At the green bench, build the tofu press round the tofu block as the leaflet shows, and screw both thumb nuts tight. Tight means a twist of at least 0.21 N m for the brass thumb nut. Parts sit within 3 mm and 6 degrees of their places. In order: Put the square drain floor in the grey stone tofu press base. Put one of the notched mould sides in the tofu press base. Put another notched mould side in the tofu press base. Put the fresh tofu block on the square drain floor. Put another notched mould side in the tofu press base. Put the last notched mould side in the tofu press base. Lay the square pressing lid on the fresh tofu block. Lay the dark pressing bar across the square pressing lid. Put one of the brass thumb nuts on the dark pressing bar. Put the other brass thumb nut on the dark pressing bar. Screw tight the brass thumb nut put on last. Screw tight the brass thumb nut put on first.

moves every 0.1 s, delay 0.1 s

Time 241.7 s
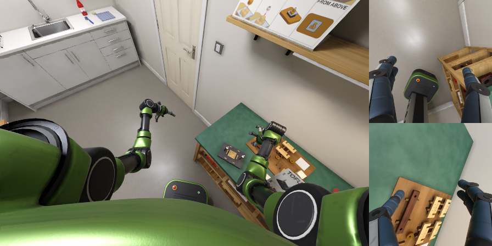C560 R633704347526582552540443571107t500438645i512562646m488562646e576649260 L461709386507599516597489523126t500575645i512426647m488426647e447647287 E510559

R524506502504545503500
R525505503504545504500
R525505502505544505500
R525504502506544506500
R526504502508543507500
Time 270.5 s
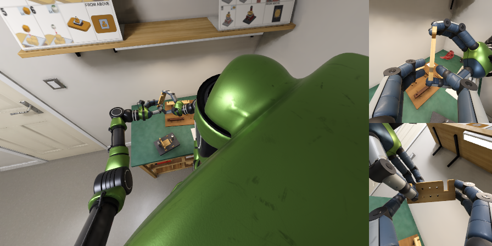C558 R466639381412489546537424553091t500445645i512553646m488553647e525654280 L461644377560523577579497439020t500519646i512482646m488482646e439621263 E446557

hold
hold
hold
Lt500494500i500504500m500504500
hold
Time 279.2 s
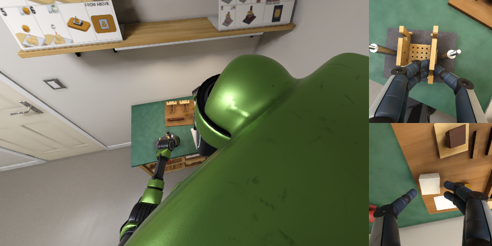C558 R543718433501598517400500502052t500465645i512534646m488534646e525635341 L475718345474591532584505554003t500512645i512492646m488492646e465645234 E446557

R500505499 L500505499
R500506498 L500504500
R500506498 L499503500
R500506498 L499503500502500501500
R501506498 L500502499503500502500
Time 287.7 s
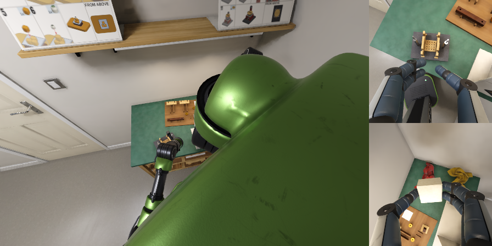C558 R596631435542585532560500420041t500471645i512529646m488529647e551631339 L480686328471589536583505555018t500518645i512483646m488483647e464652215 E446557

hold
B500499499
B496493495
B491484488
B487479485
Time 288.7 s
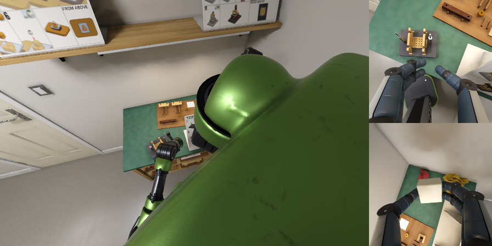C558 R595631434542585532560500420040t500471645i512529647m488528646e550632338 L479686327471589536583505555018t500518645i512483646m488483647e463652214 E446557

hold
hold
hold
hold
hold
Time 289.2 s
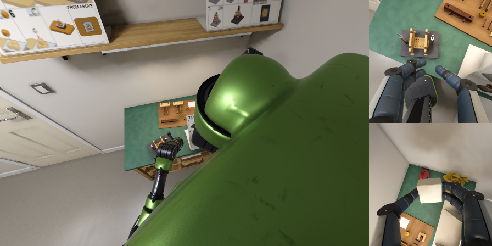C558 R597632435542585532560500420040t500471645i512529647m488528646e551631338 L480686328471589536583505555018t500518645i512483646m488483647e464652215 E446557

hold
hold
hold
hold
R502500499m500496500
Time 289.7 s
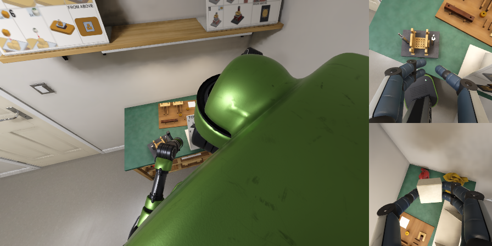C558 R596631435542585532560500420040t500471645i512529647m488528646e552632339 L480686328471589536583505555018t500518645i512483646m488483647e465652215 E446557

R501503498e500503500 L501503499e500503501
R500509498e500510500 L500510498e500510501
R499517497e500519500 L499519497e500519501
R499526498e500526500 L499528498e500525500
R500532498e499529499 L500533499e500528500
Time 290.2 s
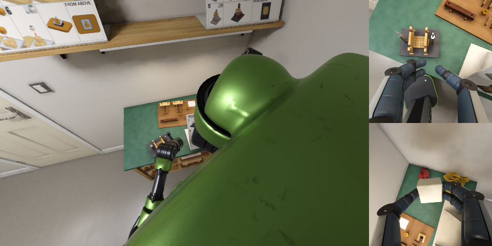C558 R596631435542585532560500420041t500471645i512529647m488528647e551632339 L480686328471589536583505555018t500518645i512483646m488483647e464652215 E446557

R500532499e500529499 L500532499e500528501
R501530499e500529499 L501530499e500528501
R500527498e500528501 L501527498e500528501
R500527498e500528500 L500527498e500528501
R500525498e501527501 L500526498e500528501
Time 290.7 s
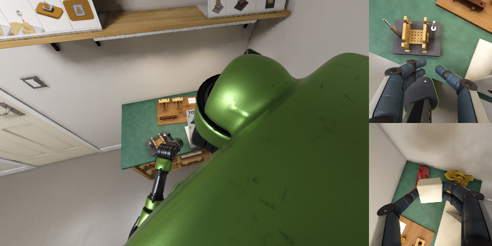C558 R596633435542585532560500420041t500471645i512529647m488528647e551632338 L480688328471589536583505555018t500518645i512483646m488483647e464652214 E446557

R500525498e501527501 L500526499e500528502
R500522498e502526503 L500522499e501528503
R500515498e502520503 L500515499e501522503
hold
hold
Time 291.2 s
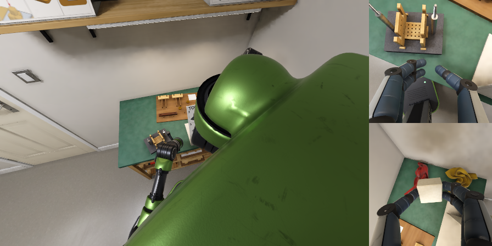C558 R596631435542585532560500420041t500471645i512529647m488528647e551632339 L480686328471589536583505555018t500518645i512483646m488483647e464652215 E446557

L500501498
hold
hold
hold
R493497496500496496500 L496500492501501498500
R484494493501490490500 L490499483502503495500
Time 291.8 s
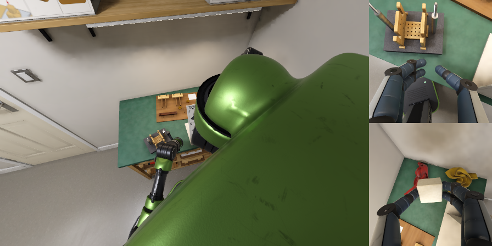C558 R596631435542585532560500420041t500471645i512529647m488528647e551632339 L480686328471589536583505555018t500518645i512483646m488483647e464652214 E446557

R470490488501482482500 L480499468503504492500
R458486483502475475500 L472499457503505490500
R450484479502470470500 L466499448
R447484478502467468500 L463499445501501497500
R448486477502466467500 L465499448499498503500
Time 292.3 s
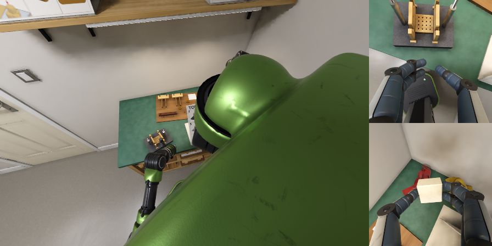C558 R585627431552572545576484437041t500471645i512529647m488528647e544638332 L472686316482590540586495551018t500518645i512483646m488483647e461654200 E446557

R449488477502465467500 L470500454498496508500
R451490477503465467500 L477500466497495509500
R452490477504465468500 L485500476497496508500
R454491476504464468500 L491499487
R455493475505464468500 L496499493499499503500
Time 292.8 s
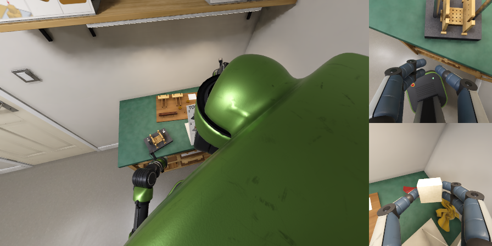C558 R563621422549542576581445478041t500471645i512529647m488528647e532649315 L461686299473589537584503554018t500518645i512483646m488483647e460654185 E446557

R457495474505464468500
R458496474506464468500
R460497474506464468500
R461498475507463469500
R462500474507463469500
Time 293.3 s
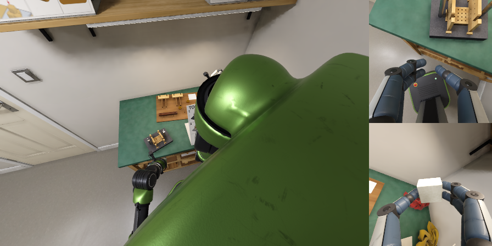C558 R545619413518519596552415507041t500471645i512529647m488528647e528653299 L460686299471589536584505555018t500518645i512483646m488483647e460654184 E446557

R463502474508463469500
R464503474508463469500
R464504474509463470500
R465506474509463470500
R466508473510462471500
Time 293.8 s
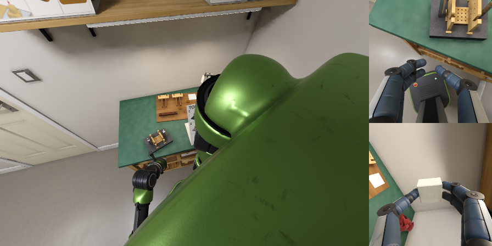C558 R529620403474510596507401512041t500471645i512529647m488528647e526654289 L460686299471589536584505555018t500518645i512483646m488483647e460654185 E446557

R466509473510462471500
R467510473510462471500
R467511474511462471500
R467512474512462471500
R467514473512462472500
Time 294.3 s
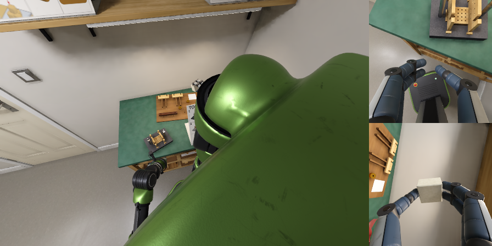C558 R516624393437515576469405493041t500471645i512529647m488528647e525654287 L460686299471589536584505555018t500518645i512483646m488483647e460654185 E446557

R467516473512462472500
R467518472512461473500
R466519472513461473500
R466520472514461474500
R465521472514461474500
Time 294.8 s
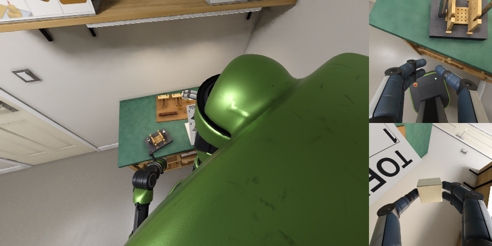C558 R503631382414534539450426455041t500471645i512529647m488528647e525654288 L460686299471589536584505555018t500518645i512483646m488483647e460654184 E446557

R465523472515461474500
R464525471515461475500
R463527471515461475500
R462528470516461476500
R461529470516461476500
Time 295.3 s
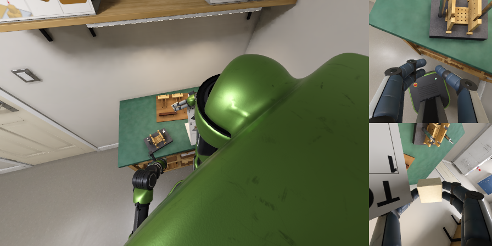C558 R487643369422562500467458415041t500471645i512529647m488528647e524654286 L460686299471589536584505555018t500518645i512483646m488483647e460654184 E446557

R460531469517461477500
R459533468517461478500
R457534468518461478500
R456535467518461479500
R455537467519461479500
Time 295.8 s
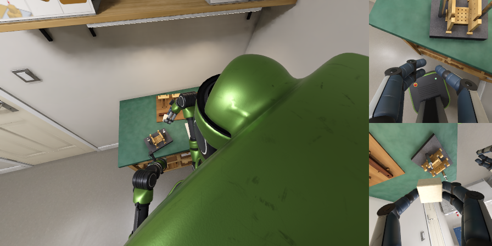C558 R471656356452586483509485402041t500471645i512529647m488528647e526654281 L460686299471589536584505555018t500518645i512483646m488483647e460654185 E446557

R456540468518463481500
R458542470517466483500
R467545476513473487500
R477546482509481491500 L501500499
R487541490505489495500
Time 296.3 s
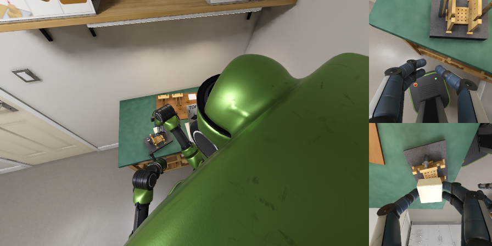C558 R456674345482598488552499415041t500471645i512529647m488528647e530654279 L460686299471589536584505555018t500518645i512483646m488483647e460654185 E446557

R495532495503495498500
R499519497
R500509498
hold
R500500499500500501500
